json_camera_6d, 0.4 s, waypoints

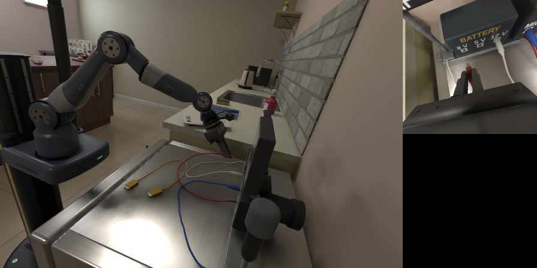R 102 77 730, 44 88 18, -30 34 -89, 12. Base. Camera 1386, 15 -91 -40
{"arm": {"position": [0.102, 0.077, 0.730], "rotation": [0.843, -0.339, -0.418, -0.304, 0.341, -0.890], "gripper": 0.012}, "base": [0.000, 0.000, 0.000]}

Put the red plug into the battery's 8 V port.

{"arm": {"position": [0.123, 0.093, 0.731], "rotation": [0.839, -0.346, -0.420, -0.303, 0.344, -0.889], "gripper": 0.000}, "base": [0.000, 0.000, 0.000]}
